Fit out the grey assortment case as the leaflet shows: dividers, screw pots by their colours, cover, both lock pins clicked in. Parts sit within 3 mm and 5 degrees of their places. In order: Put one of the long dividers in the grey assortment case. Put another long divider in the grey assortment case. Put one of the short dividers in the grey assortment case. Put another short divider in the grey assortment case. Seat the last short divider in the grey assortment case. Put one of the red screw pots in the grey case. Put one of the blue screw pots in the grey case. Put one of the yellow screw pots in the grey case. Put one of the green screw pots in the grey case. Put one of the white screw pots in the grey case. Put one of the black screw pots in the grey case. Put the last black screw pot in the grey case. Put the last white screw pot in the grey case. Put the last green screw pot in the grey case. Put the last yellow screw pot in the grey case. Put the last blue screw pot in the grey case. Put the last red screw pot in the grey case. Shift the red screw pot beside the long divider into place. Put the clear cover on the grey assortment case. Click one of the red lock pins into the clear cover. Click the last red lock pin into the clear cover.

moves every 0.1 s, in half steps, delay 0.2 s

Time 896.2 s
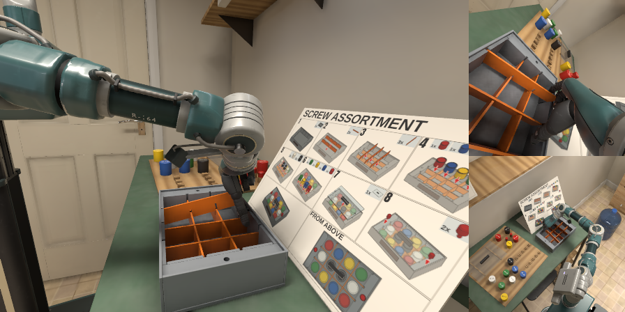C514 R504555363524596512477493597067t515488623i515595626m507544574r490540566l478539560e425492323

Ri498499500m499500504
Ri498500499
Ri498501499
hold
Ri497501499
hold
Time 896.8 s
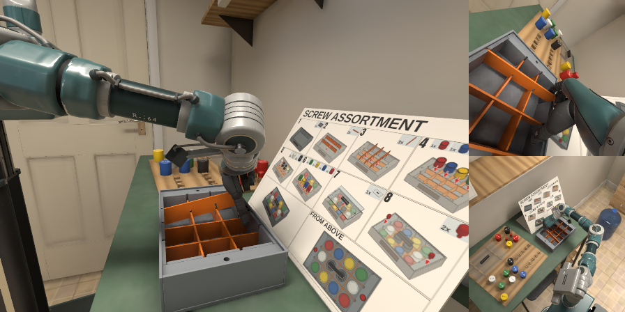C514 R504555363523596512477493597067t515488623i516596626m506543574r490540566l478539560e425492323

hold
Ri497500500
hold
hold
hold
Rm500501503
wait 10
Ri497501499m499501502
hold
hold
Rm500500503
Ri497500500
Ri497499500
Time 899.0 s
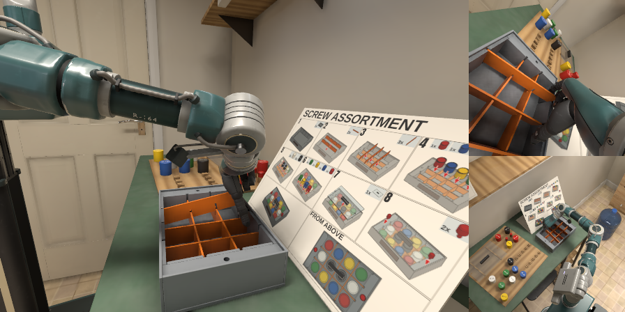C514 R504555363523596512477493597067t515488623i515596626m506543574r490540566l478539560e425492323

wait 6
Ri497499500
hold
hold
hold
hold
hold
Rm499500504
hold
hold
Ri497500500
Rm500500503
hold
R503544505i496501499
R502544508
R501542511i496503499
R502542513i496503499
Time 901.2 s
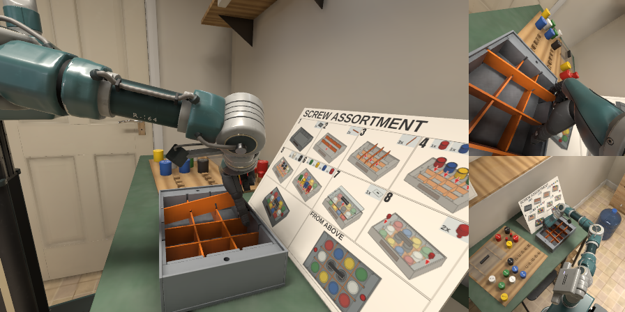C514 R504555363523597512477493597066t515488623i516595626m506543574r490540566l478539560e425492323

R500540513i496504498m499502503
Ri496505498
R501540511i496507497
hold
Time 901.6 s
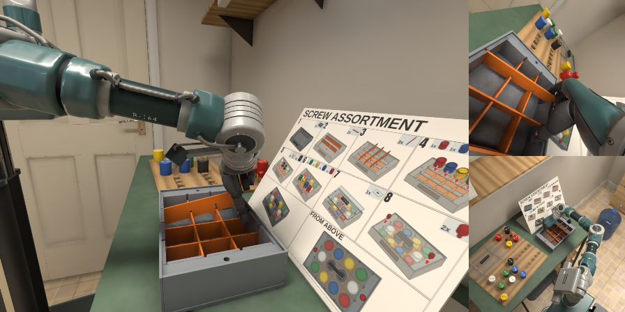C514 R504555363523597512477494597065t515488623i516595626m506542573r490540566l478539560e425492323

hold
Rm500503505
hold
Ri495505499
Ri496503499m499504506
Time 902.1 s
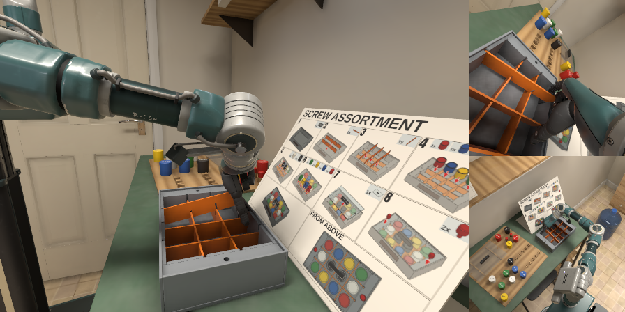C514 R504555363523597511478494597067t515488623i516597625m507542573r490540566l478539560e425491323

Ri496502499
hold
Ri496501499
Rm499504507
Ri496500500
Rm499505507
Ri496499500m499505508
